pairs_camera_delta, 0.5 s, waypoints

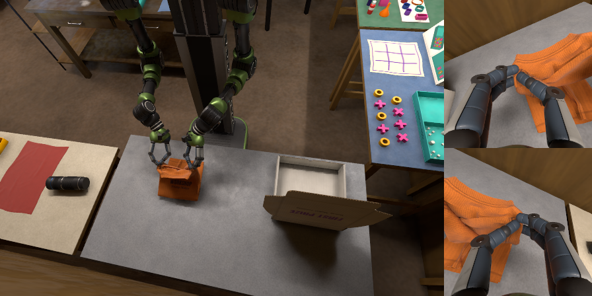R -279 63 1106, -4 100 3, -95 -3 -31, 0, tips 0 -6 143, 12 6 144, -12 9 146. L -132 77 1084, -14 99 5, -80 -14 58, 0, tips 0 6 143, 12 -7 146, -12 -9 146. Base. Camera 1943, -9 -47 -88

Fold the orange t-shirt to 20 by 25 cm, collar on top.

R: position x=+4 y=-4 z=+36 rotation rx=-8.3 ry=-1.1 rz=+2.1 thumb thumb_x=+0 thumb_y=+7 thumb_z=-3 index index_x=+0 index_y=-5 index_z=-2 middle middle_x=+0 middle_y=-8 middle_z=-3 | L: position x=+5 y=-4 z=+35 rotation rx=-8.9 ry=-0.8 rz=+0.6 thumb thumb_x=+0 thumb_y=-8 thumb_z=-3 index index_x=+0 index_y=+7 index_z=-3 middle middle_x=+0 middle_y=+9 middle_z=-4
